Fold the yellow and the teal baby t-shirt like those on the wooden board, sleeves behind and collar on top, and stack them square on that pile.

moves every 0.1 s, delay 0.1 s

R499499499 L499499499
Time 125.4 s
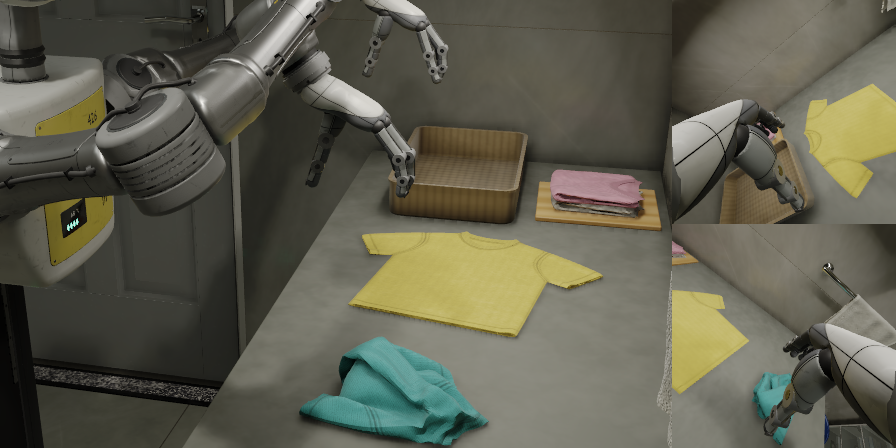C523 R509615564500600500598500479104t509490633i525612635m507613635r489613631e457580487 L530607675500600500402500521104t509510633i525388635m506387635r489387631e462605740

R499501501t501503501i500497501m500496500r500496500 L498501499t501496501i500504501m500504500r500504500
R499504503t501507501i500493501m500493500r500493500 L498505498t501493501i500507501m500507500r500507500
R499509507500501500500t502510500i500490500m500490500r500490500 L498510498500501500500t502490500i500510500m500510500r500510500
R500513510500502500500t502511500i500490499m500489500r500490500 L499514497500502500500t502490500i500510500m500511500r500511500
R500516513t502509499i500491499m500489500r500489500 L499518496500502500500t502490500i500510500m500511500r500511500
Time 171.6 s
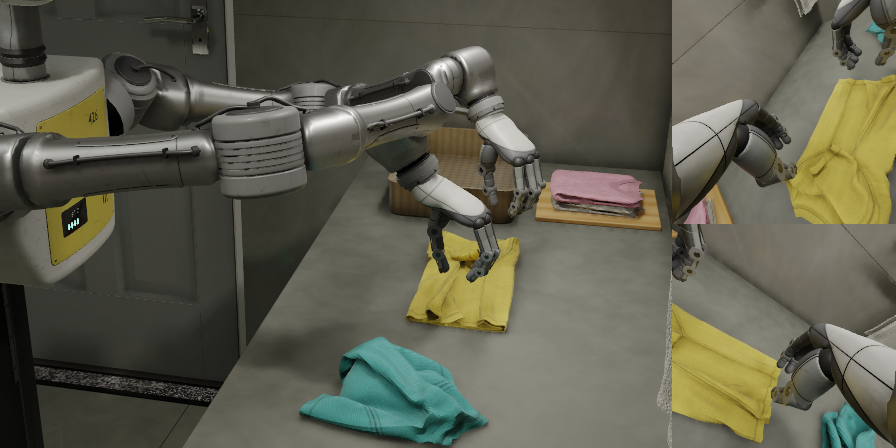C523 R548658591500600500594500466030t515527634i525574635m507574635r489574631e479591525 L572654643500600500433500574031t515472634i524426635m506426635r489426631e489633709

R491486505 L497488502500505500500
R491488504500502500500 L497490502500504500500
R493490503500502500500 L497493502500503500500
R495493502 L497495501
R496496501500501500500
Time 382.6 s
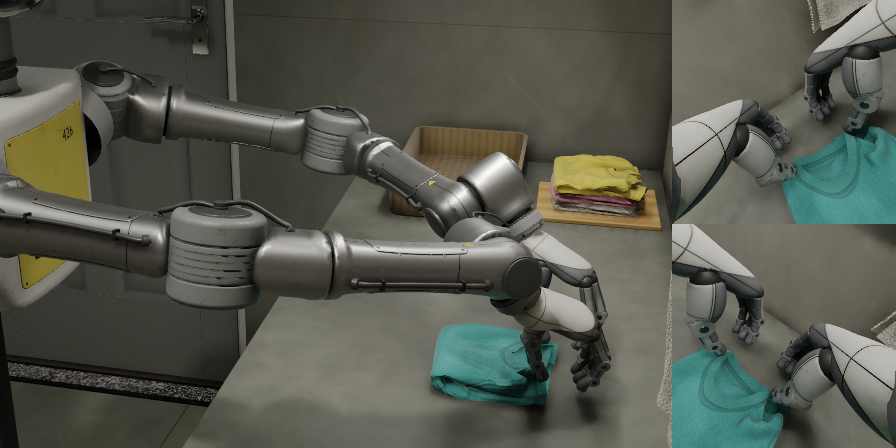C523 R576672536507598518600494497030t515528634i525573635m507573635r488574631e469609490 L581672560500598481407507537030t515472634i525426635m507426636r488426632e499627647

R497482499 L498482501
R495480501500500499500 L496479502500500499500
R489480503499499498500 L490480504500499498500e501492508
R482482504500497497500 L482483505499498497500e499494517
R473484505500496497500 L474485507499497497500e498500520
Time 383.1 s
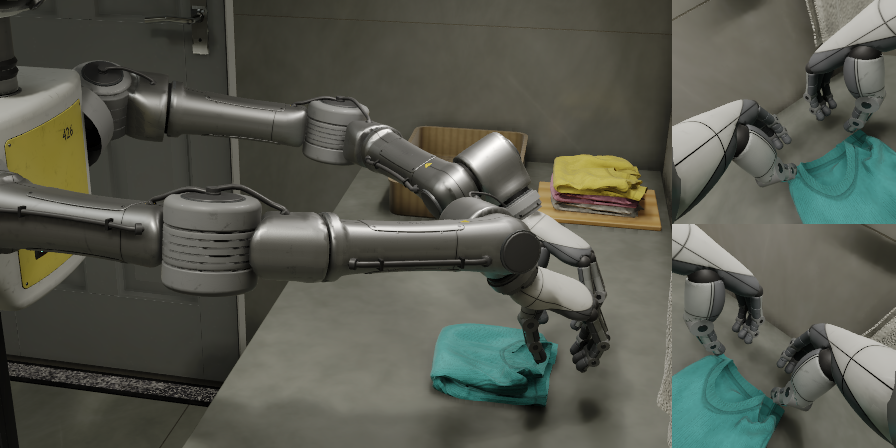C523 R574664536508598517600492498032t515527634i525574635m507574635r488575631e468603487 L579664560501598481407508536032t515473634i525426635m507425636r488425632e500624650

R467487506500496497500 L467488508499497498500e496504523
R465491507500496497500e486482480 L465492508499497498500
R466494507500495498500 L466495507499496498500
R468498507500496499500 L468498506500496498500
R469500506500496499500 L469500506500496499500
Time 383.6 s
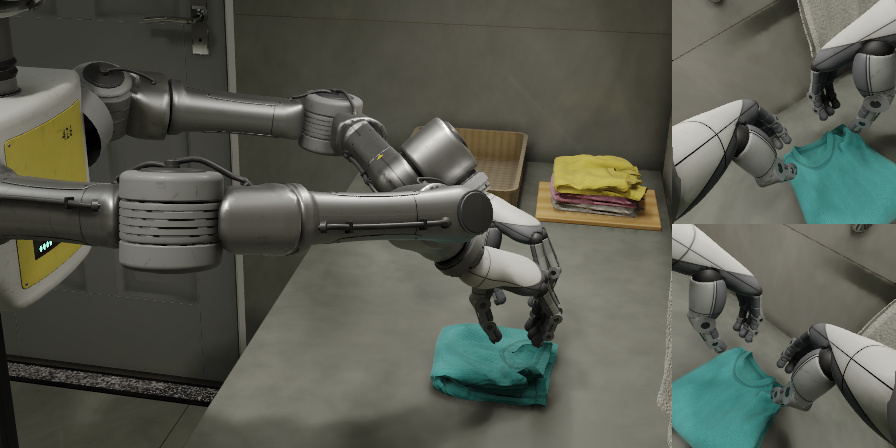C523 R558658539513597518599486505032t515527634i525574635m507574635r488575631e460593475 L564658564508597479406515530032t515473634i525426635m507425636r488425632e498625663

R469501506499496499500 L469501506500496499500
R469502506499496499500 L470502506501496499500
R472503506 L472504505501496499500
R476504505500497500500 L475505504501497500500e498503504
R481503505 L481505504501498500500
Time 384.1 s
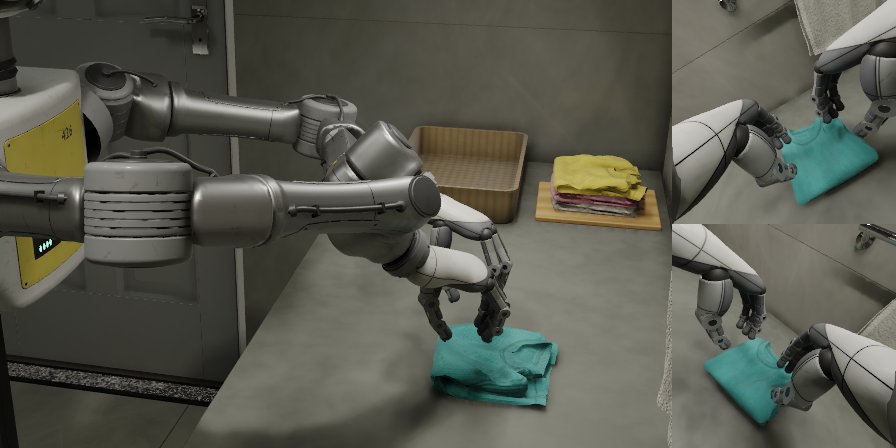C523 R543659542515597518598483511032t515527634i525574635m507574635r488575631e454588469 L548659567513597480404518523032t515473634i525426635m507425636r488425632e495629669

R486503503500498500500 L487502503
R492501502 L493501501500499500500
L497500500
hold
hold
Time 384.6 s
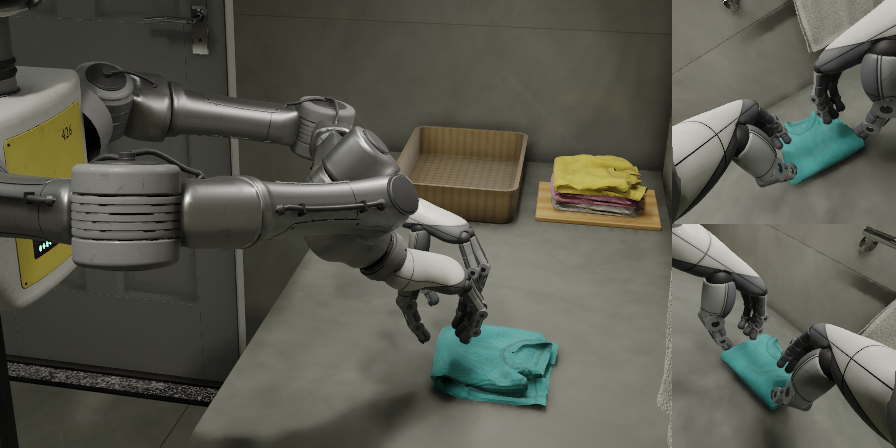C523 R537660544515597518597483514032t515527634i525574635m507574635r488575631e452588466 L542661568514597481404518520032t515473634i525426635m507425636r488425632e494630671

hold
hold
R499502500 L499501500
R498504500 L499504501
R498507501 L498507501
R497510502 L498510501
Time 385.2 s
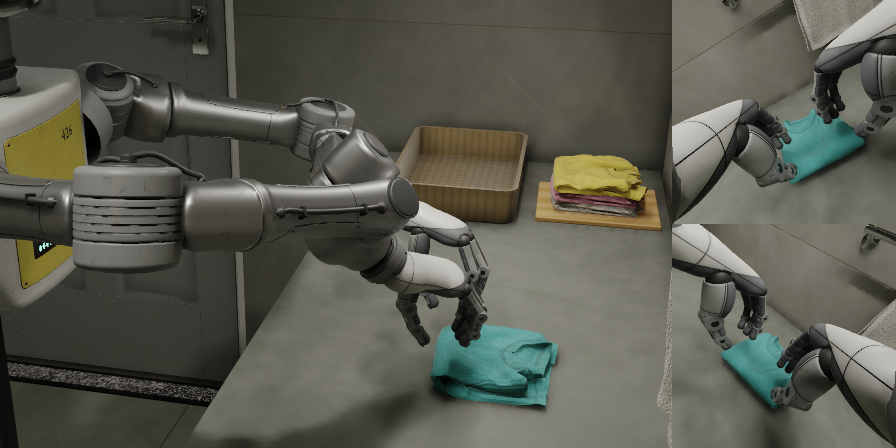C523 R537662543515597518597483514032t515527634i525574635m507574635r488575631e452589466 L542662569514597481404518520032t515473634i525426635m507425636r488425632e494631671

R497512501 L497512501
R498513501 L498513501
R498514501 L498513500
R497514500 L498514500
R497514500 L498514500
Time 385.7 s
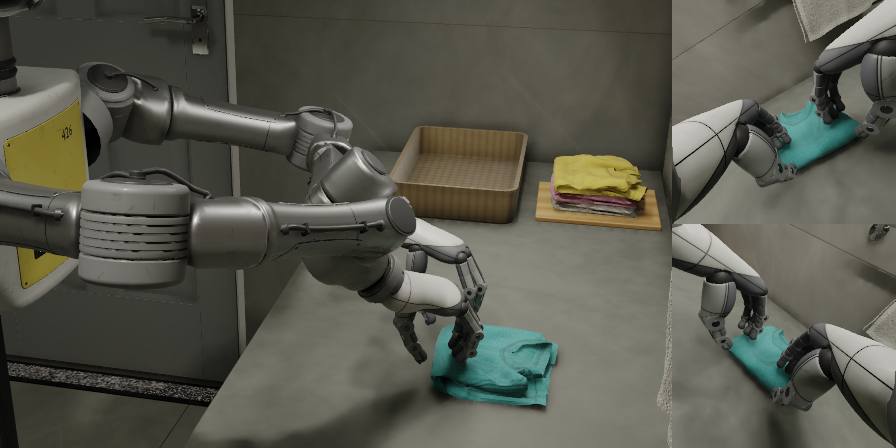C523 R536669544514597518597483514032t515527634i525574635m507574635r488575631e454593467 L541669569514597481404518520032t515473634i525426635m507425636r488425632e493635671

R498514501 L498514501
R498513501 L498513501
R498510501 L499510501
R498507500 L499507500
R498505500 L499505500e500501499
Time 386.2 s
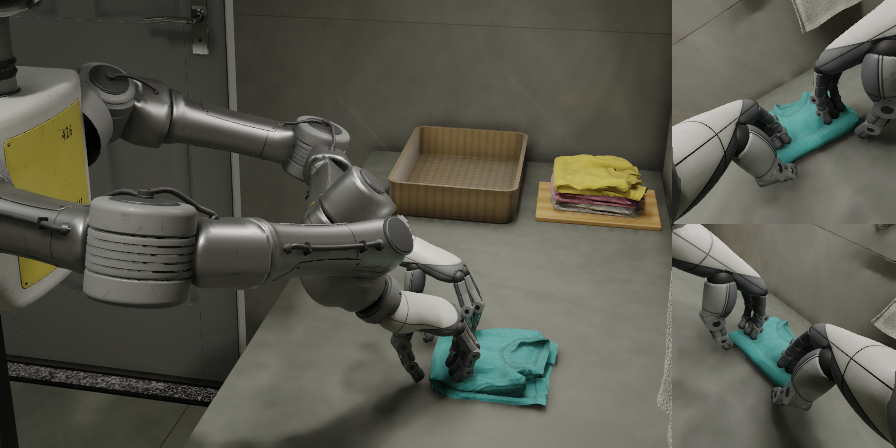C523 R536676544515597518597483514032t515527634i525574635m507574635r488575631e455598467 L541676569514597481404518520032t515473634i525426635m507425636r488425632e491641671

R499503500
R499502500
Ri500500501
Rm500500501
hold
Rr500500501 Lm500501500
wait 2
Ri501500499
Rr501500500
hold
Ri500501500
Rt500502500i500499500m500498500r500496499 Lt500498500i500502500m500503500r500503500
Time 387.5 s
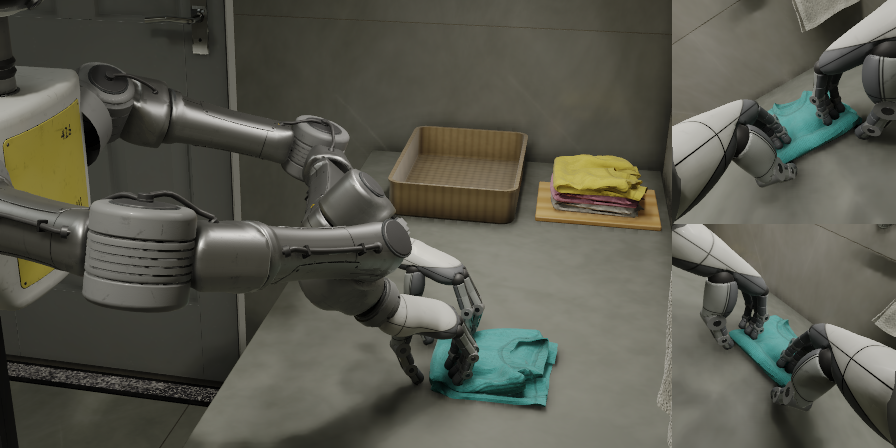C523 R535677544515597518597482514032t515527634i525575635m507575635r489575632e455598467 L541677569514597481404518520032t515473634i525426635m507425635r488425632e491640671

R500502500t501505500i499496500m500495500r499494499 L500501500t501496500i500505500m500505500r500506500
R501502500r499494500 L501501500i500505500m500505500
R501501500t501504500i500496500m500495500r500495500 L502501500t501496500i500505500m500505500r500506500
R501501500t501503500i500496500m500495500r500495500 Lt501496500i500505500m500505500r500506500
R501502501t500503500m500495500r500494500 L501501500i500506500m500505500r500506500
R502502501t501503500i500496500m500495500r500495500 L502502500t501497500i500506500m500505500r500506500
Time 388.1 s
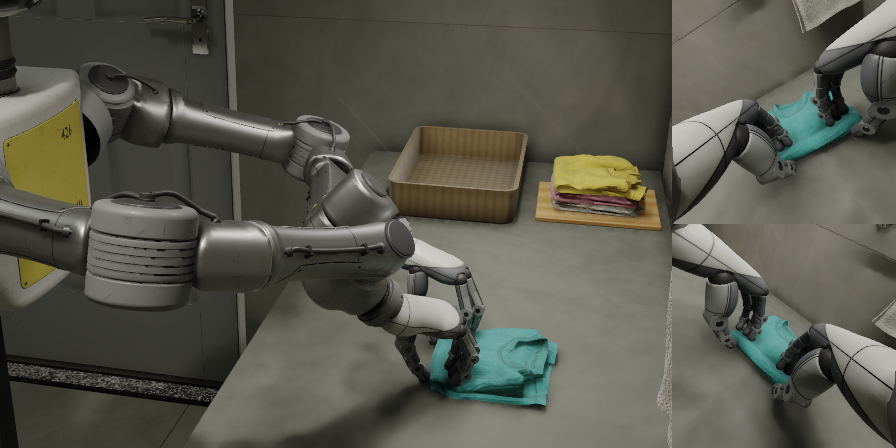C523 R537676544515597518597482514020t516533634i525569635m507569635r489567631e455598467 L542677569515597481404518520020t516468634i525433636m507430636r488434632e491640671

Rt501504500i500496500m500495500r500495500 L502502499t501496501i500506500m500506500r500506500
R501502500m500495500r500494500 L502502499i500506500m500505500r500506500
R501502500t501504500i500496500m499495500r500494500 L501502500t501495500i500507500m500505500r500506500
R502503501t501504500i500496500m499495500r500494500 L501502500t501492499i500507499m499500499r500506499
R502503501t501504500i500496500m500495500r500493499 L502502499t501492499i500508498r500506499
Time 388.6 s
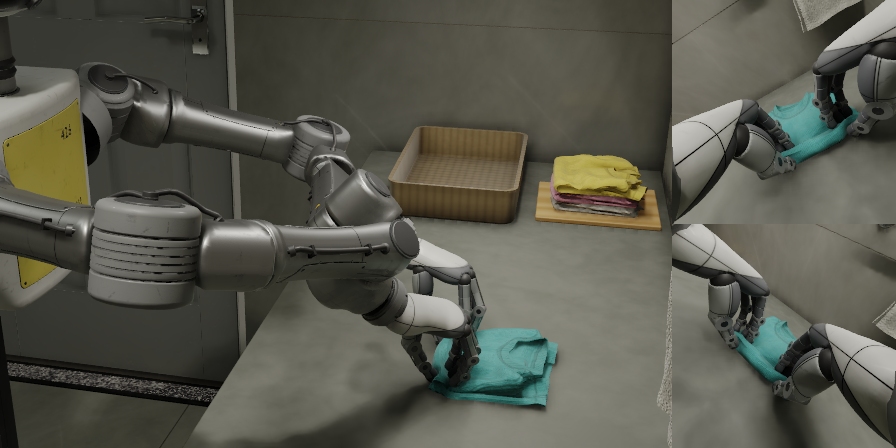C523 R538676545515597518597482515010t516537634i525563635m507563635r489560632e456598468 L544676569515597481404519520010t516465635i525441637m507436636r488443632e492640671

R501503500t501505500i500496500m500495500r500493499 L502502499t501492499i499508498m500499500r500505500
Rt501506500i500496500m500501500r500494499 Lt501489496i498507497m500502500r500501500
Ri500495500 Lt503477491i496514494m500506499
Rt501503499i500495500 Lt504465485i495520491m499510497r500500499
Ri500494500 Lt504465485i495521491
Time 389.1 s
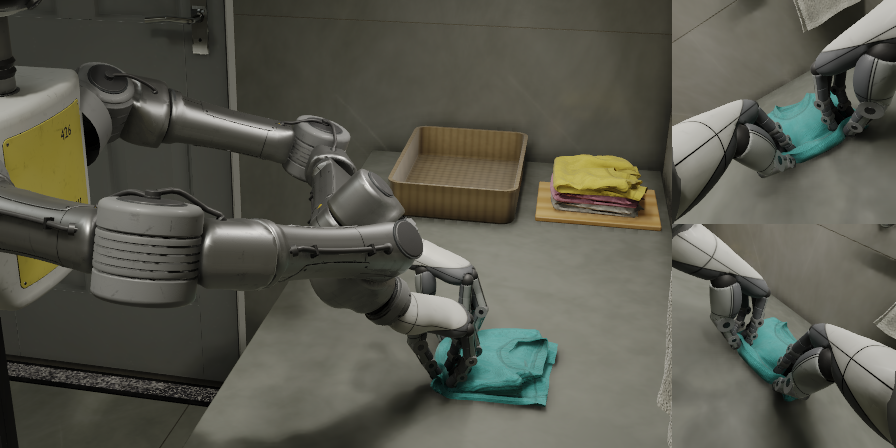C523 R539676545515597518597482514005t517539635i525559636m507561635r489553631e456598469 L544677568514597481404518520005t516462635i526443636m507437634r488447632e492640670

Ri499493499m500501501 Lt504467485r500501500
Rt501512497i498494498m500499500r500501500 Lt504467485i496522490m500508497
Rt503524492i497489495m500496499 Lt504467485i496523490m500509497r500501500
Rt504535485i496484492m500493497 Lt504467484
Rt505537483i496482491m499492496 Lt504467484r500502500
